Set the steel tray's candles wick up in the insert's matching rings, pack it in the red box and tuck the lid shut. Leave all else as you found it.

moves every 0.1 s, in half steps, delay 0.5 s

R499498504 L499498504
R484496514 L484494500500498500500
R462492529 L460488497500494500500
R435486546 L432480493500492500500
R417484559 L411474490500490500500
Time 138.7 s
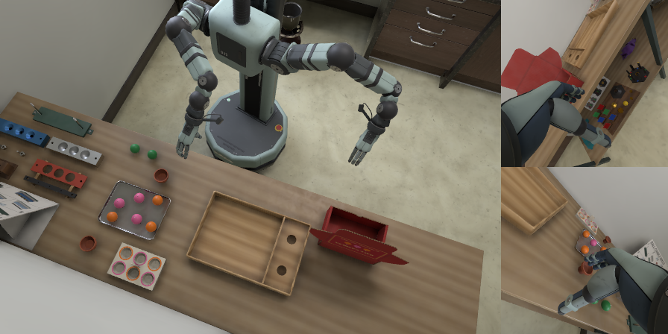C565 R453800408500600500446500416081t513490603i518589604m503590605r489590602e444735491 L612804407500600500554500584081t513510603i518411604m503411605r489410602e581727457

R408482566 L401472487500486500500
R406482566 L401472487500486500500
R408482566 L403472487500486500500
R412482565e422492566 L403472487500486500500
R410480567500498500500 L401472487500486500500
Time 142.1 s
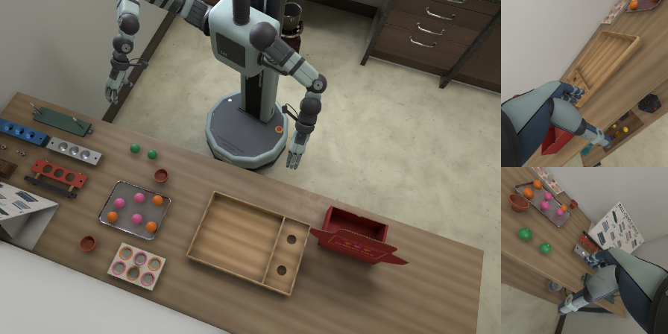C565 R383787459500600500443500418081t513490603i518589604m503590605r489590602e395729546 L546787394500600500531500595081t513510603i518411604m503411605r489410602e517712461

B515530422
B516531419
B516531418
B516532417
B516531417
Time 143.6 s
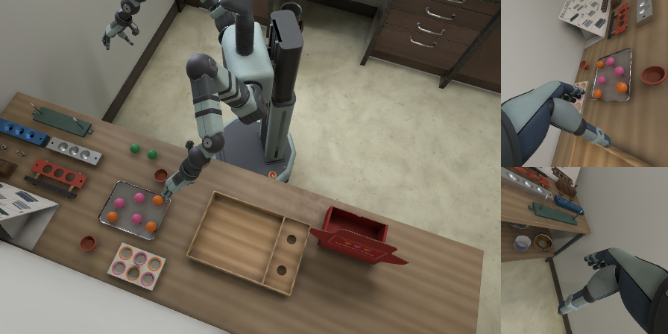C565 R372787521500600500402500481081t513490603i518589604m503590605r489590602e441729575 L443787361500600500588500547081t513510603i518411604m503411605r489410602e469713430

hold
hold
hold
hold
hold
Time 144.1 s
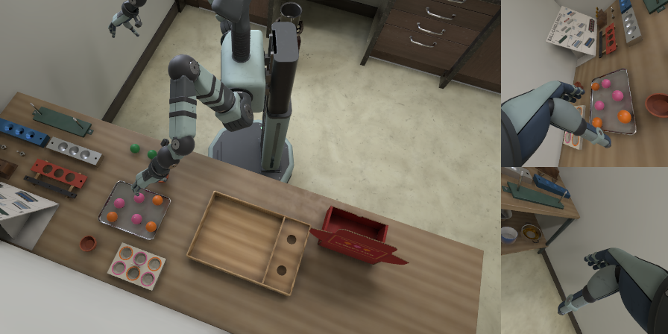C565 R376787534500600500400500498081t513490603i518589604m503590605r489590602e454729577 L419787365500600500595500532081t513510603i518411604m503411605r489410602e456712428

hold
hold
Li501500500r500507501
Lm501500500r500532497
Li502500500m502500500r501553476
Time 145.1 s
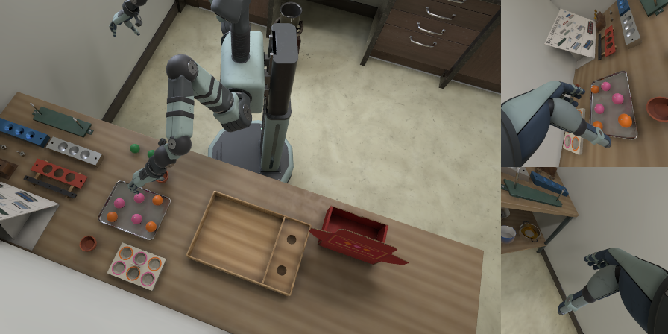C565 R376787535500600500400500498081t513490603i518589604m503590605r489590602e454729577 L419787365500600500595500531081t513510603i519411604m504411605r490432602e456713428

L501504492498500500500t500497501i500506501m500503500
L499514476492500499500t500493501i500510501m500507500r500500499
L494528457486502496500t500490501i500511501m500510500
L490538442483502494500t500489500i500510500m500511500
L489546432481502493500t500490500i500504500m500511500
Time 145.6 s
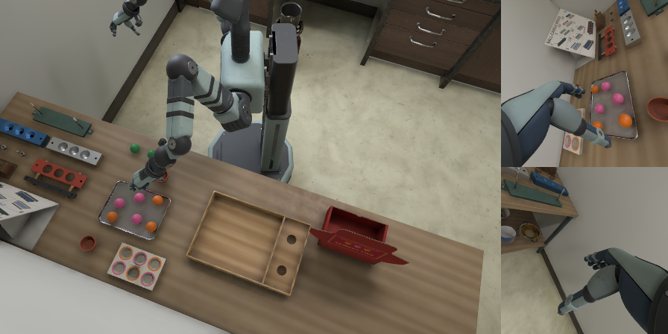C565 R376787535500600500400500498081t513490603i518589604m503590605r489590602e454729577 L419787365500600500595500531081t513511603i520411604m505411605r492466557e456713428

L490550426479502493500t500496500i500504500m500505500
L490548428478502495500t500498500i500499500m500501500
L491544434478504495500t500490500i500505500m500503500r500500499
L493542451482502496500t500498500i500501500m500502500r500501500
L498540473490500497500t500495500i500502500m500503500r500501500
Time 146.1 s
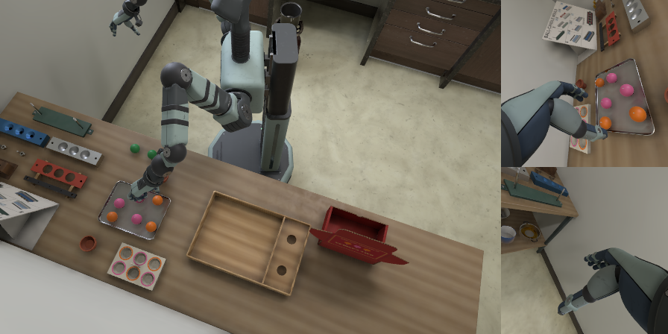C565 R376787535500600500400500498081t513490603i518589604m503590605r489590602e454729577 L417795353504599488595500530060t513497604i520426606m505424605r492466556e449717421

L499528490496500499500t500502500m500501500r500500501
L503512496t500502500
Lr500499500
hold
hold
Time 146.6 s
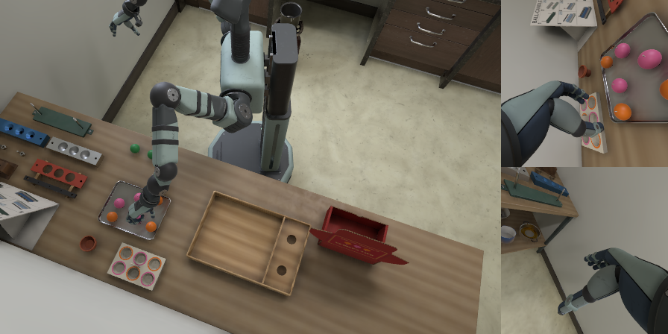C565 R376787534500600500400500498081t513490603i518589604m503590605r489590602e454729577 L414807338509596473596500529050t513491605i520428606m505428605r492467556e442726412

hold
hold
L499498504
hold
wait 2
L504518501
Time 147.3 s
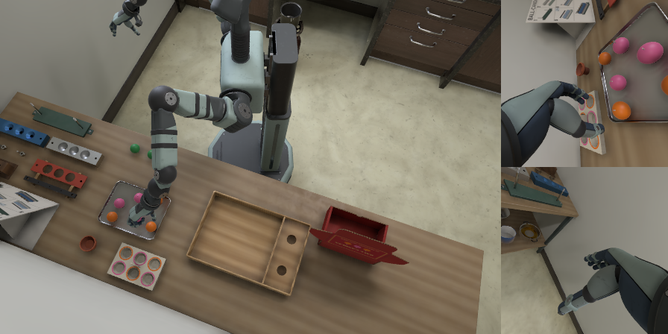C565 R376787535500600500400500498081t513490603i518589604m503590605r489590602e454729577 L414809337508596472596500528052t513493605i520428606m505429605r492466556e441727411

L504538503e481526493
L504552503498500500500
L504554503
L504552503
L504546501
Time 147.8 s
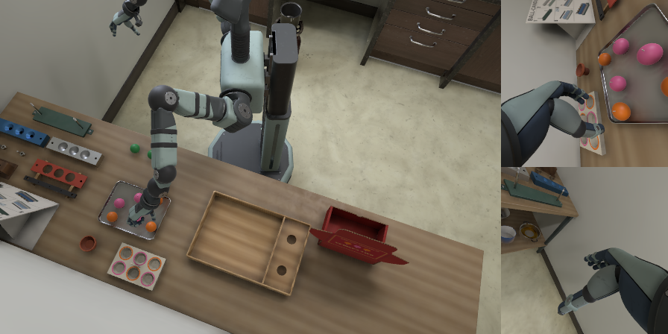C565 R376787535500600500400500498081t513490603i518589604m503590605r489590602e454729577 L414810338508596472596500528052t513493605i520428606m505429605r492466556e441728411

L502538502
L502530502
L502518500
hold
hold
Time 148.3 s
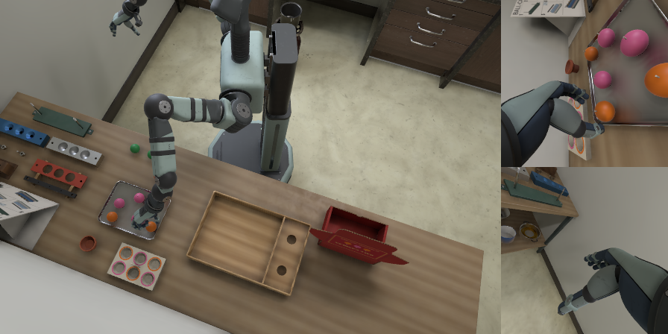C565 R376787535500600500400500498081t513490603i518589604m503590605r489590602e454729577 L414823338509595471596500528052t513493605i520428606m505429605r492466556e436734409

hold
L502498502t500497500i500503500m500504500
L502500502t500493500i500506500m500507500
Lt500490500i500509500m500510500
L502502500t500489500i500510500m500511500
L502500500t500489500i500511500m500511500
L502494500t500501500i500501500m500501500
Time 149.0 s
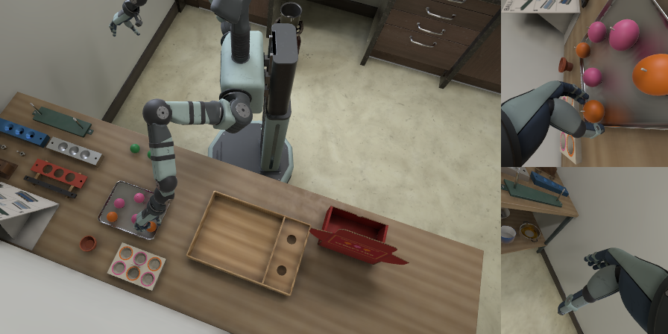C565 R376787535500600500400500498081t513490603i518589604m503590605r489590602e454729577 L414828338509595471596500528052t513493605i520428606m505429605r492466556e435738407

L502474500t501496499i500502499m500501499r500500499
L500448500t501490498i499503499m500502498r500500497
L499426496500502500500t501486497i499507498m500507498
L498422486500504500500r500500498
L490436458500508500500t499503501i501500501m500499501r500500502
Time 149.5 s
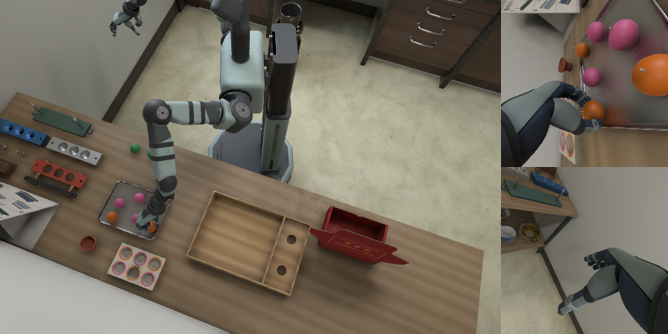C565 R376787535500600500400500498081t513490603i518589604m503590605r489590602e454729577 L414828338508595471596500528033t513485605i520438606m505439606r492466556e434738407

L481458429502512500500t499503502i501501501m500500501
L478480412502514500500t499501502i501502501m500501501
L488494438500510500500t500499500i500501500m500502500
Li500501500m500500501
Lt500499500m500501500
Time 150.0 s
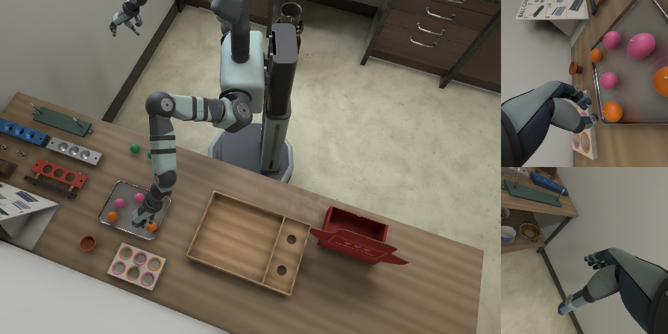C565 R376787535500600500400500498081t513490603i518589604m503590605r489590602e454729577 L413813336508595471596500526014t514472602i519445604m505446604r492466553e440730407

Lt500494499i499503499m500502499
Lt501490498i499505499m500505498r500500497
Lt500501500i500500501m501500500r500501500
Lt500505501i501498501m500498501
L505502509t499510501i501494500m500494501r500500502
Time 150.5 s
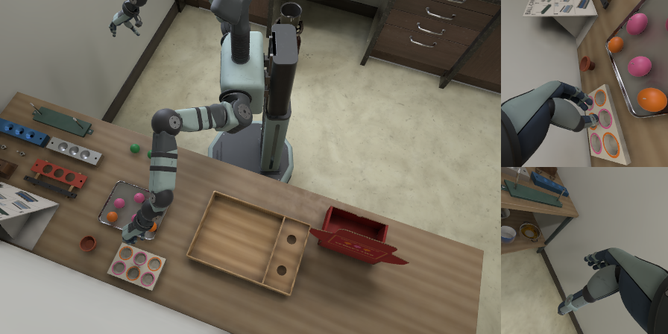C565 R376787534500600500400500498081t513490603i518589604m503590605r489590602e454729577 L410810322506596472598499519017t513475604i520446605m505445606r492466555e444733395

L507504521500496500500t500511501i500492500m500492501
L508506527t500511500i500489500m500490500
L508508527500496500500t500512500i500489500m500489500
L510508528500496500500t500512500i500489500m500489500
L510508528500494500500t500508500m500492500
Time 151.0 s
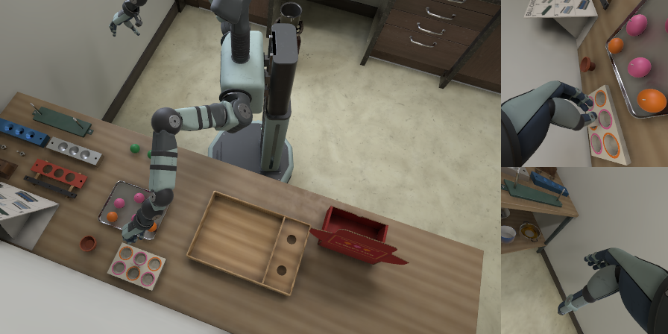C565 R376787534500600500400500498081t513490603i518589604m503590605r489590602e454729577 L410810322506596471598500519012t513472604i520447606m506447605r492467555e444733395

L508508527500494500500
L508510527500496500500
L508510527500496500500
L508510527500496500500
L509514525500496500500
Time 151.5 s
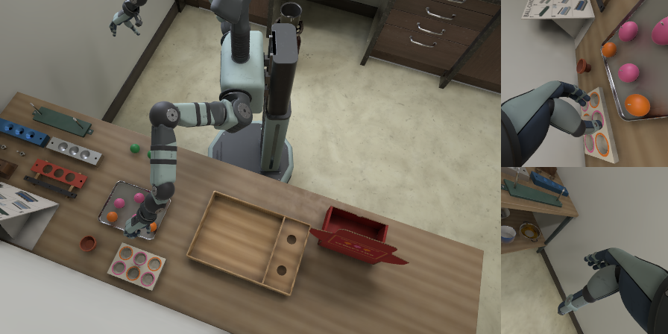C565 R376787534500600500400500498081t513490603i518589604m503590605r489590602e454729577 L412812329507596471597500522047t513490605i520431606m506431606r492466556e441731402

L509522523500496500500
L508534517
L505544509
L504546503
L502542500
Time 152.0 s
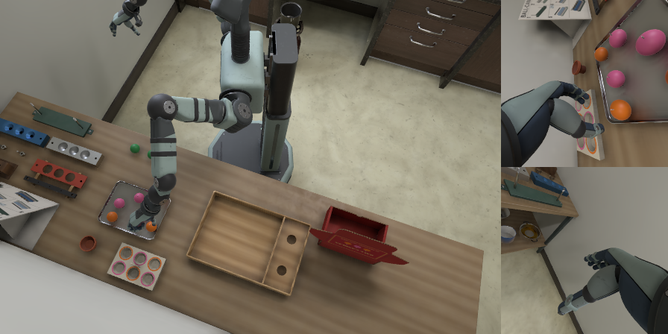C565 R376787535500600500400500498081t513490603i518589604m503590605r489590602e454729577 L413815335508596472596500526051t513493604i520429606m506428605r492466556e439731408

L502528500
hold
hold
hold
hold
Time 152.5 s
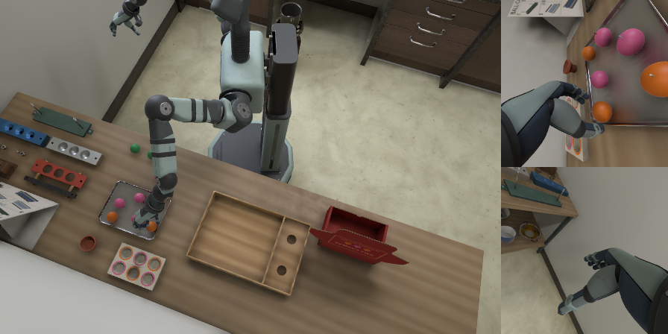C565 R376787534500600500400500498081t513490603i518589604m503590605r489590602e454729577 L414825338509596472596500528051t513493604i520429606m506428605r492466556e436736406

L502500500t500498500m500501500
Lt500495500i500504500m500504500
L502502500t500492500i500507500m500508500
Lt500490500i500510500m500510500
L502502502t500489500i500511500m500511500
Lt500490500i500511500m500511500
